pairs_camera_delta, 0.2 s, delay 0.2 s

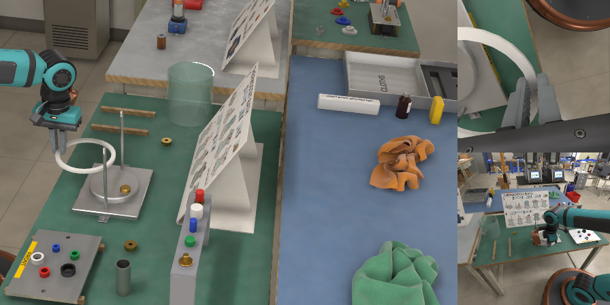R -435 -10 1777, -9 83 55, -99 -15 7, 10. Camera 1841, 7 -84 -54

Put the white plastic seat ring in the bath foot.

position x=+73 y=+41 z=-18 rotation rx=-0.6 ry=-1.8 rz=-1.3 grip=-10
